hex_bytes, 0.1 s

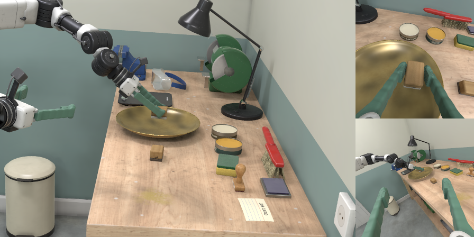R -283 471 1341, 37 13 92, 91 16 -39, 124. L -11 673 1917, 79 62 -1, -2 0 -100, 39. Camera 771, 3 34 94, 100 -8 0

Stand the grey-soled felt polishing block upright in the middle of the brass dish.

8008007FF8008008000007C272F841800800800C3C
